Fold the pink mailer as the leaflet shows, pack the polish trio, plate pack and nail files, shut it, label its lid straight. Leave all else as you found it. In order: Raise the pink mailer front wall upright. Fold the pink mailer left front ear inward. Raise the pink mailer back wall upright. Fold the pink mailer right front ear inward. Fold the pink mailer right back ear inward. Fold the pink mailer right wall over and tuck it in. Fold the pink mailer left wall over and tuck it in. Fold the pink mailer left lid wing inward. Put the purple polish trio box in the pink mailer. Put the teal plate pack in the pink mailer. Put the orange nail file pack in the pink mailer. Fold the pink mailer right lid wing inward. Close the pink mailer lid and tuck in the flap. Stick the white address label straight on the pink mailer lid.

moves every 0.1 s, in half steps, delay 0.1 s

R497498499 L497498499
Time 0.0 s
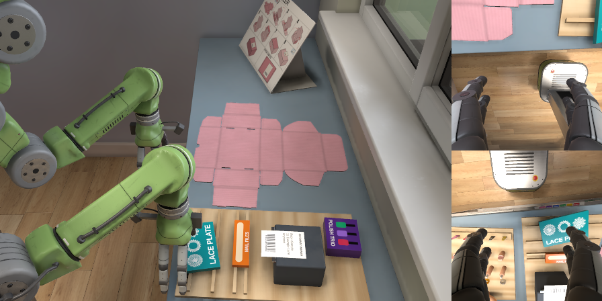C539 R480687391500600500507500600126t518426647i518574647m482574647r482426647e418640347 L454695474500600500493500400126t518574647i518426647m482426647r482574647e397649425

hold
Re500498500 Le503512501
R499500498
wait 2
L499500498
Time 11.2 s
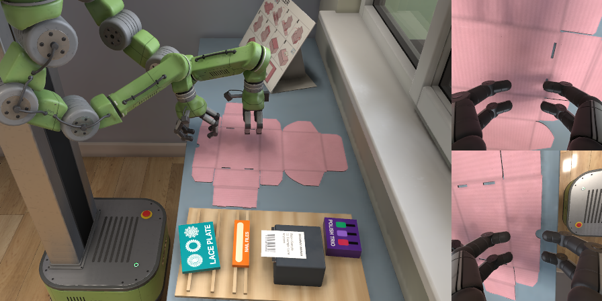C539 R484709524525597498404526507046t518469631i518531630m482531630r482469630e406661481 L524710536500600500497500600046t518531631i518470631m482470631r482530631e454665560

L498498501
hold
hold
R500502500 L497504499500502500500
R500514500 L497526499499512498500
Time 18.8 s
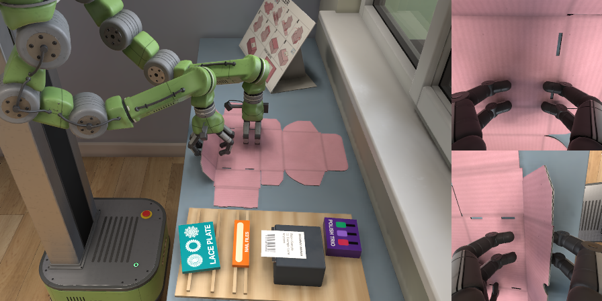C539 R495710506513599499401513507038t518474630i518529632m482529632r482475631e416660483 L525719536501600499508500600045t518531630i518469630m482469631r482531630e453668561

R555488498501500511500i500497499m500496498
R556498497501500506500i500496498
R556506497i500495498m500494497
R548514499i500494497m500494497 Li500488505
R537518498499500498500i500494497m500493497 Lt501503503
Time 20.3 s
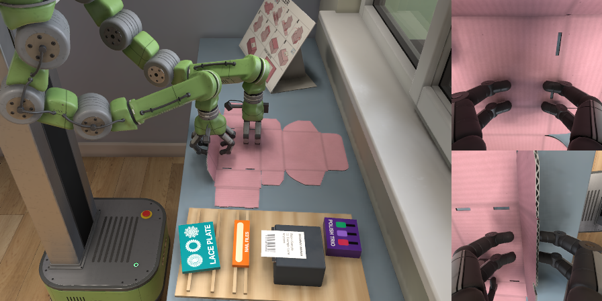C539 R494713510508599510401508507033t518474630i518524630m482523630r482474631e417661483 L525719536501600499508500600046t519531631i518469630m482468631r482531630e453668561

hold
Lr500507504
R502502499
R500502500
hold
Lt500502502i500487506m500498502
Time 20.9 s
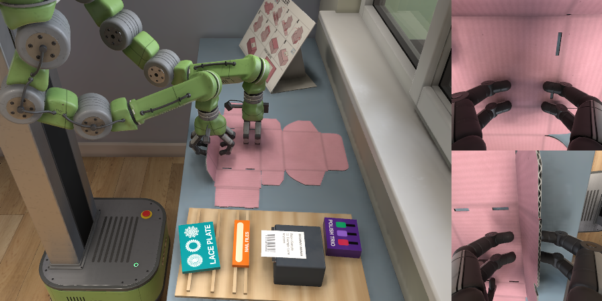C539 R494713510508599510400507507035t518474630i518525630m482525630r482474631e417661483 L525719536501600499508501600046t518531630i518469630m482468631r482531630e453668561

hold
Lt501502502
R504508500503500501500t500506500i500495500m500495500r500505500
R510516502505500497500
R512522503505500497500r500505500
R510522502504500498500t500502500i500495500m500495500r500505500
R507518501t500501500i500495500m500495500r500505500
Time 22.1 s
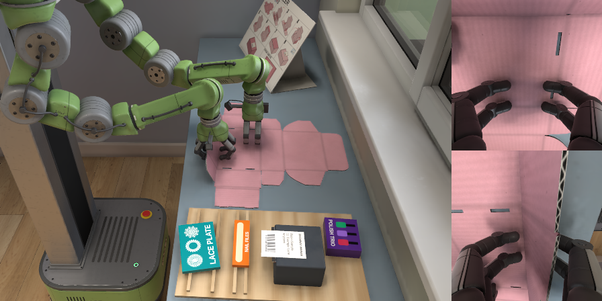C539 R496718511509599513401508507015t518483630i518514630m482515630r482486631e417664483 L525719536502600499508501600046t519531630i518469630m482469631r482531630e453668561

Rt500504500i500495500m500495500r500505500
R504502500500500504500t500504500i500495500r500505500
Rt500504500i500495500m500501500r500505500
Rt500504500i500498500m500501500r500505500
Rt500504500i500501500r500500499 Lt500501502
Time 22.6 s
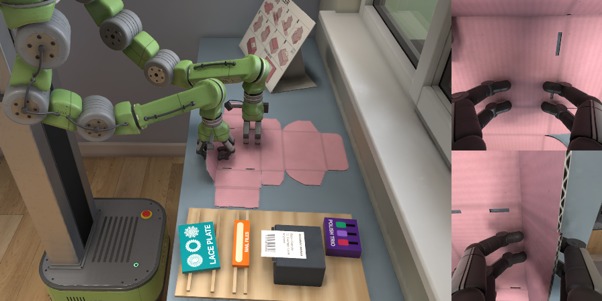C539 R496718511506599513400506507003t518489631i518508631m482511631r482492631e419663483 L525719536501600499508501600046t518531630i518469630m482468631r482531630e453668561

Rt500504500i500500499r500500499
Rt500503498i500493496m500494497r500507496 Li500486506
Rt500510493i500481488m500483489r500517489
R500504500501500502500t500516487i500473479m500474480r500525480 Lt501501502
R504504498501498506500t500518485i500472477m500474479r500528477
R504504498500498509500i500474479m500477482 Lm500500501
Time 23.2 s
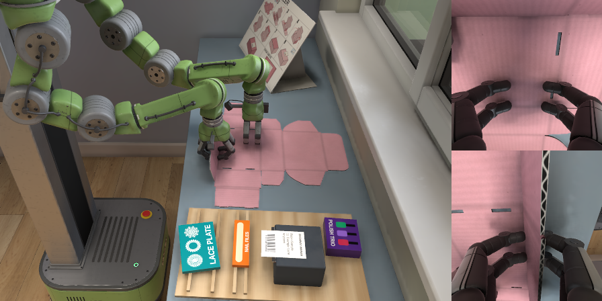C539 R497718511507599513400506507000t518492631i518506630m482508629r482493630e419663483 L525719536501600499508501600046t518530630i518469630m482468631r482531630e453668561

R505504497500498509500r500529476
R505504497501500506500 L488536503
R505504497 L492522502502496504500
R504504500 L495500504t500502502
R503504516 L494458519501496502500
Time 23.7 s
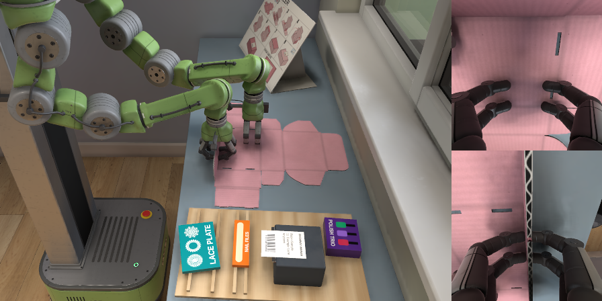C539 R497718511501599514400500506000t518493630i518507630m482508629r482493630e422662484 L525719536501600499507501600046t519530631i518468631m482468631r482531631e453668561

R500504536498498501500 L493418537t499500499i500491503m500501499r500503502
R493504550 L489408554i500507497r500496497
R490504556500498500500 L482424567500498500500i500512495r500494496
R490504556 L477436571500496500500t500500499i500511495
R492504553501498502500 L455458591498496501500i500506497r500497499
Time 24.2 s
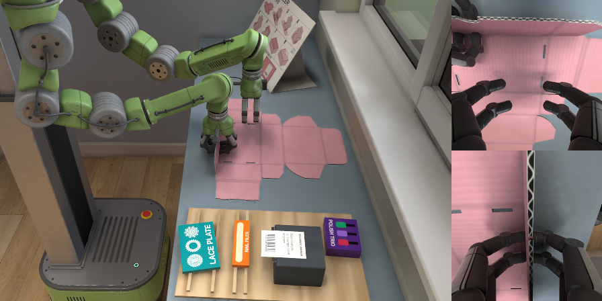C539 R498718520501599513400500506000t518493630i518507630m482508629r482493630e424662486 L523702547501600499505501600052t518531631i518463634m482469631r482534632e452666565

R494504547501496502500 L427484616496498502500
R493504532 L410500617496500502500r500499500
Rt500516486i500473478m500477483r500528476 L406504604496500502500
L408504594495500503500
Rr500529475 L411504590495500503500
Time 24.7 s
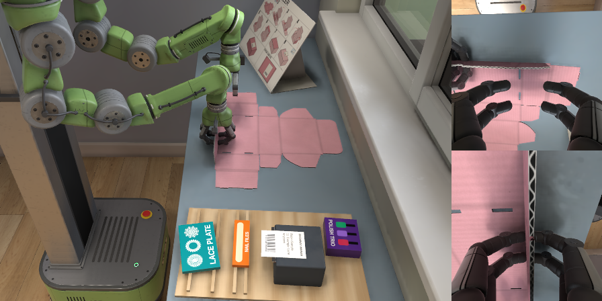C539 R496718529500599513400499504000t518493630i518507630m482508629r482493630e426662490 L504697574501600495504505600047t518531631i518468631m482469631r482531631e432663577

L435502563
L472500525
hold
R499504498500500500500 L500500500
Re500494500
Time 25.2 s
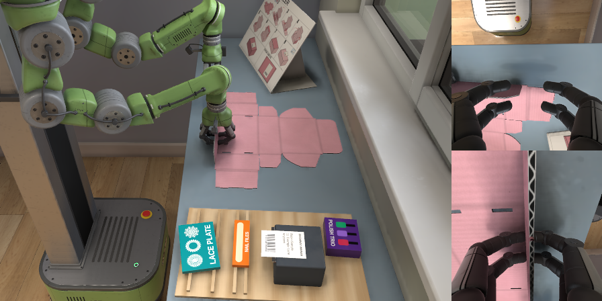C539 R496718530500599514400499504000t518493630i518507630m482508629r482493630e426662490 L491698587500600492504508600047t518531631i518469631m482469631r482531631e420662580

hold
Rm500478484r500529474
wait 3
L499500498
hold
hold
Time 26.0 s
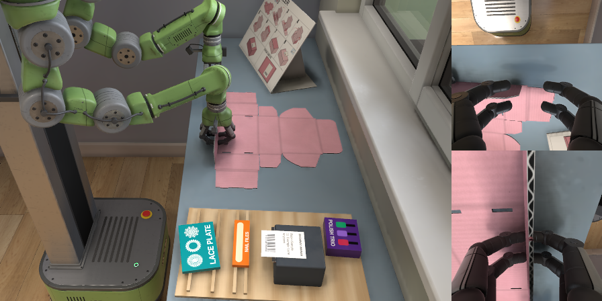C539 R496718530500599514400500504000t518493630i518507630m482508629r482493630e426661490 L491698587500600493504507600047t518531631i518469631m482469631r482531631e420662580

R500508500 L476524523497500499500e475510503
R502512499e503502501 L458552541e456524501
R499518498 L468576529497500499500
R499524498e500502500 L494586510e483540497
R499528498t500516487i500473478m500476481r500528478 L524558499
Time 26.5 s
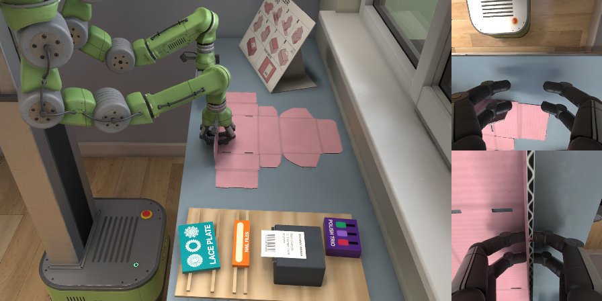C539 R497718530501599514400500504000t518494629i518508630m482508629r482493630e426661490 L485710593500600490504510599047t518531631i518469631m482469631r482531631e414668580

R499532498 L548520494
L563502492
L567500487
L566500476
L561500466
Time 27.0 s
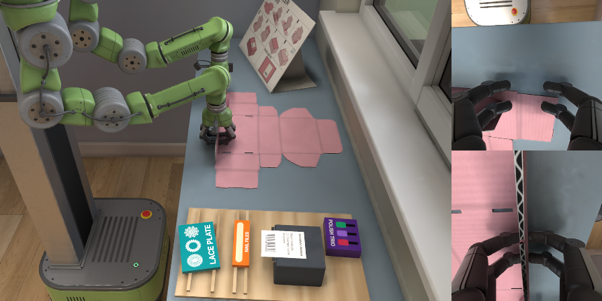C539 R497719530501599514400501504000t518494629i518508629m482508628r482493629e426661490 L499715591500600491504509599047t518531631i518469631m482469631r482531631e424669582

R497530499499500503500 L550500451
L539500439
L525502432m500499500
L513502431
R499530498 L505502451
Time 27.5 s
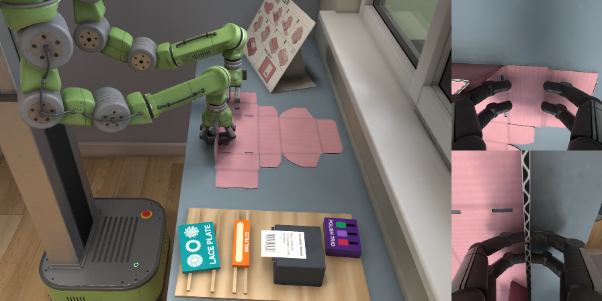C539 R497719530501599514400501505000t518494629i518508629m482509628r482494629e426661490 L509715576500600491504509599046t518531631i518470631m482469631r482531631e434667579

L505502482
L510502533
L522502572
L548506561495502498500
L572510529489502496500
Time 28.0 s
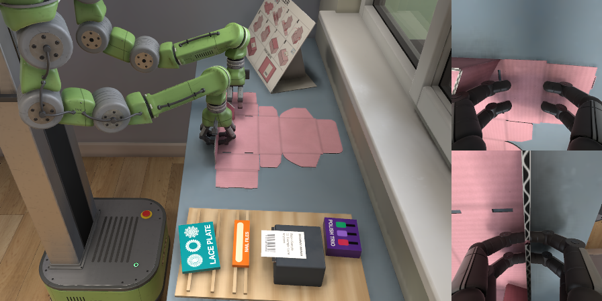C539 R497719530501599514400501504000t518494629i518508629m482509628r482494629e426661490 L512715580500600490504510599046t518531631i518469631m482469631r482531631e436666580

L591506500483500497500
R499528498 L599498483478500495500
R496516497 L593492477473500495500
R496500497 L582490477473500495500
R497474499 L551496486482500495500
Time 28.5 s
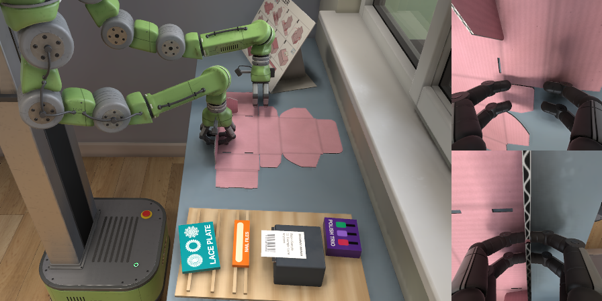C539 R497718530501599514400500504000t518494629i518508630m482508629r482493630e426661490 L536716578502596471505529595046t518531631i518469631m482469631r482531631e457658585

R497450499 L514502493
R495440498 L495502494
R495450498 L494500492
R497472499 L496500482
L498502472
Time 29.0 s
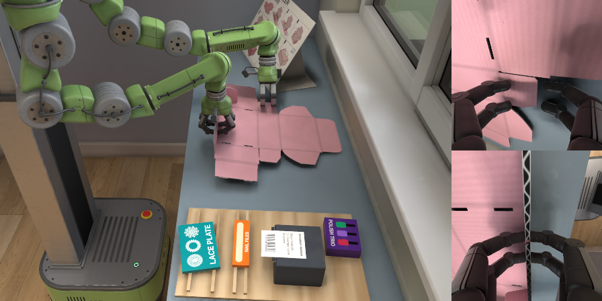C539 R496707530501599514400500504000t518494630i518508630m482508629r482494630e426657490 L540716576504594466506534594046t518531631i518469631m482469631r482531631e462655586

R499504498 L500502469
R499512498 L498500468502500499500
R498532501 L495500476519500497500i500501500m500501500
R497550499 L496500487534498497500t500498500i500505499m500505499r500495499
R497552499 L498496492529498499500t500496500i500508498m500508498r500492498
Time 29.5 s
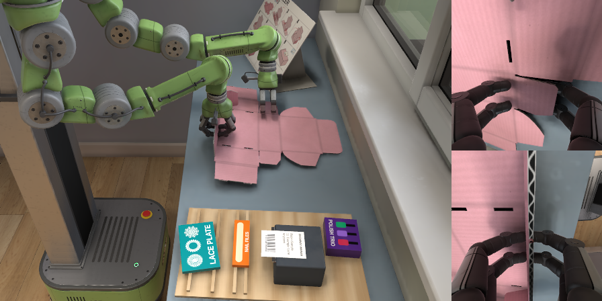C539 R497712530500599514400499505000t518494630i518508630m482508629r482493630e426658490 L540717569504597475506525597046t518531631i518469630m482469631r482532631e460656582

R499542498 L498490492518498500500t501500500i500499500m500499500r500499499
R497536499 L498486492513500500500t500501500r500501500
R497530499 L498482487515500499500t500502500r500503500
R495532498 L499476480517500498500r500502501
L500478473518500500500r500501500
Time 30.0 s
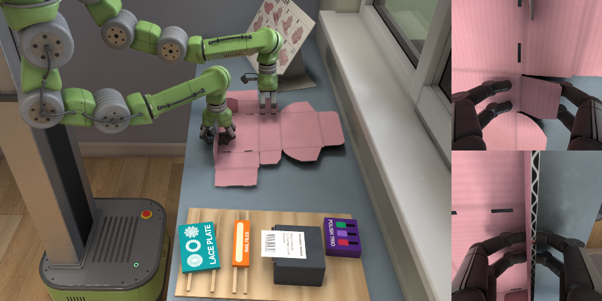C539 R497718530502599515400501505000t518494629i518508630m482508629r482493630e426661489 L540713567506600492505507600046t518532631i518470630m482469630r482531630e460656576

L501480466513498500500
L501482457t500499499
L500488453
L500496453r500499500
L500508453t500498499
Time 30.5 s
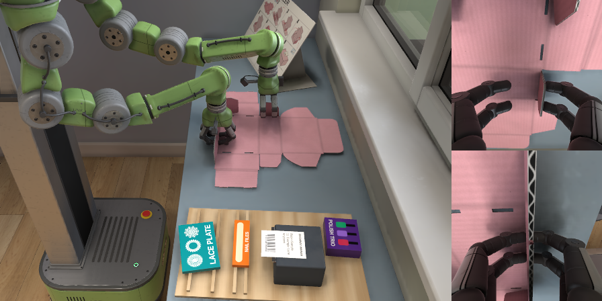C539 R497718530502599515400501505000t518494629i518508629m482509629r482494630e426661489 L539709557506600500504500600047t518532631i518469630m482469630r482532631e460653569

L499518456
L499526462
L501528470
L500520482t500499500
hold
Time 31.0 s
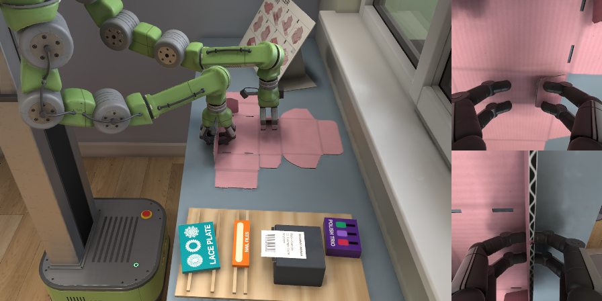C539 R497718530502599515400501505000t518494629i518508629m482509629r482494630e426661490 L539714546506600500504500600045t518531630i518469630m482469630r482531631e461653564

hold
hold
Lt500500501
hold
L504504503
hold
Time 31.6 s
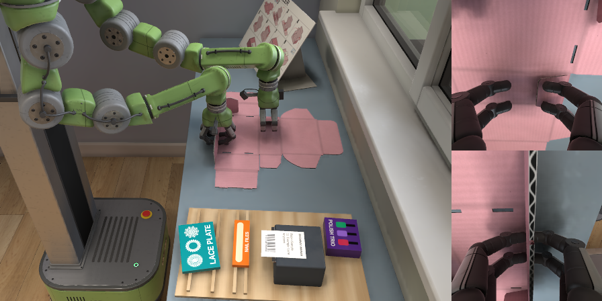C539 R497718530502599515400501505000t518494629i518508629m482509629r482494630e426661489 L539714546506600500504500600045t518530630i518469630m482469630r482531631e461654564

hold
hold
L501486515t500504505i500495505m500495505r500505505
L502474530t500510513i500492512m500490513r500510513
L496472538t500517517i500488515m500488515r500511515
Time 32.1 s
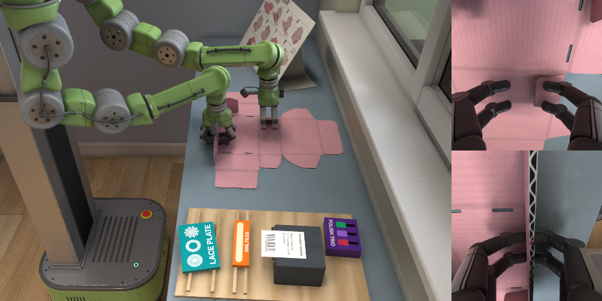C539 R497718530502599515400501505000t518494629i518508629m482509629r482494630e426661490 L539712549506600500504500600050t518532633i518467633m482466633r482534634e461653565

L492476546t500512512i500491511r500508510
L486486576t500504505
L484498595t500501500
L488504566t500498498
Lt500499498
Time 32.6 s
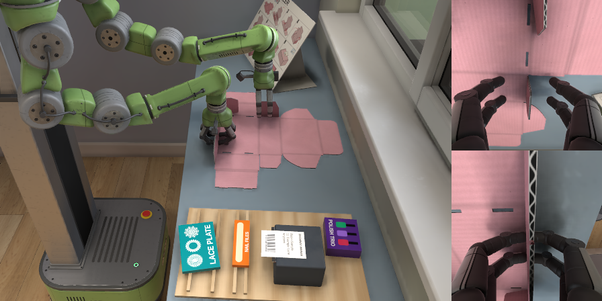C539 R497718530502599515400501505000t518494629i518508629m482509629r482494629e426661490 L536708567506600499504501600074t518546648i518456646m482456646r482544646e457655572

Lt500499499
hold
hold
hold
Lm500514500r500486500
Lm500512501r500488501
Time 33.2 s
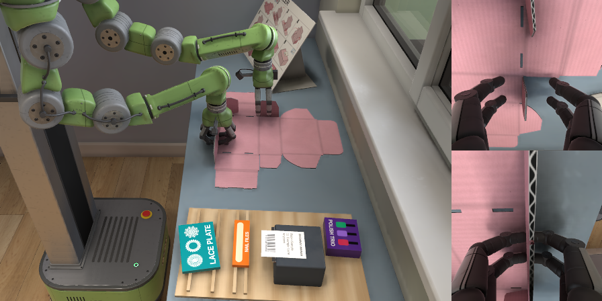C539 R497718530502599515400501505000t518494629i518508629m482509629r482494629e426661489 L536708567506600500504500600073t518544647i518456646m482456646r482544646e456655573

Lm500518498r500482498
Lm500518496r500482496
Lm500518496r500482496
Lm500517494r500483494
Lm500517493r500483493
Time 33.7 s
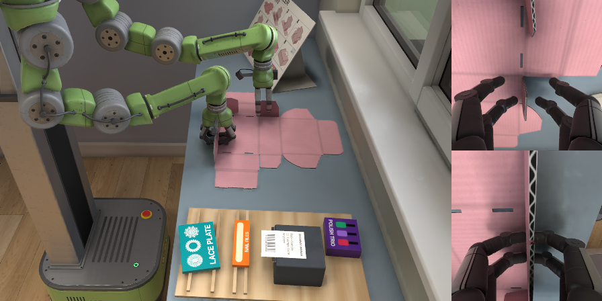C539 R497718530502599515400501505000t518494629i518508629m482509629r482494629e426661489 L536708567506600500504500600073t518544647i518456646m482480644r482520643e456655573

Lm500516492r500484492
Lm500515491r500485491
L501500502m500515491r500485491
Lm500515491r500485491
Lm500515491
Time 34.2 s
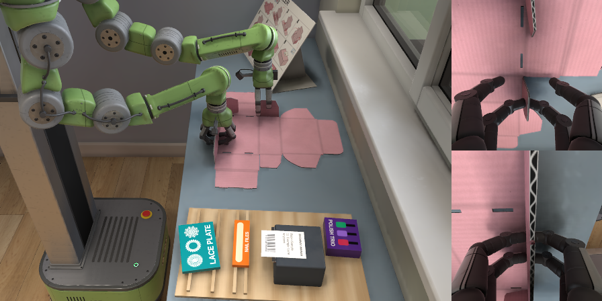C539 R497718530502599515400501505000t518494629i518508629m482509629r482494629e426661489 L536708567506600500504500600073t518544647i518456646m482493638r482507638e456655573

hold
L503502496500502500500
L502502490500504500500
L495498489
L485494492
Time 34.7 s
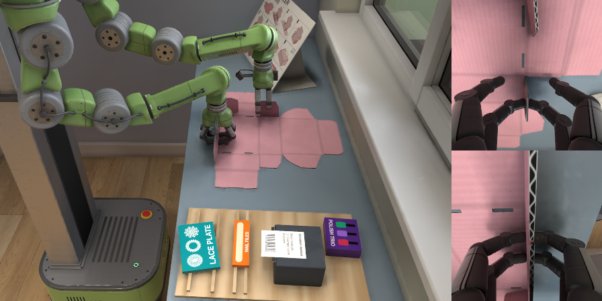C539 R497718530502599515400501505000t518494629i518508629m482509629r482494629e426661489 L535708566506600499506500600073t518544647i518456646m482493638r482507637e456655573

L474492497
L466494499
L460500500
L459504502
L457512503
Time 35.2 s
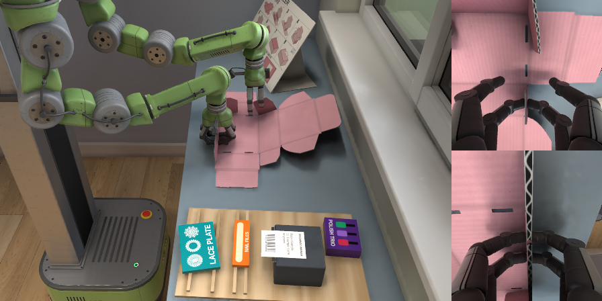C539 R497718530501599515400501504000t518494629i518508629m482509628r482494629e426661489 L528706565507600499505500600073t518544647i518456646m482493638r482506637e450658573

L457516503
L461522501500500504500
L465524501501500506500
L472528502500500509500
L479532502501502511500
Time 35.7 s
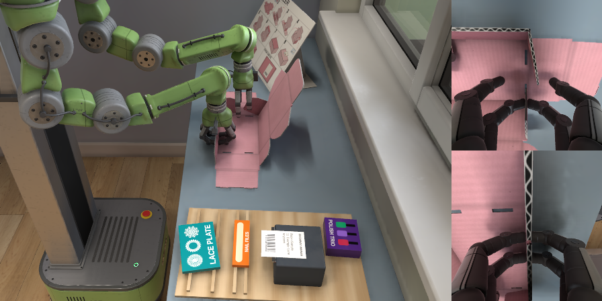C539 R497718530501599515400501504000t518494629i518508629m482509628r482494629e426661490 L518709566505600500505500600073t518544647i518456646m482493637r482506637e441661574

L485530501500502509500
L491530500
L496522500
hold
hold
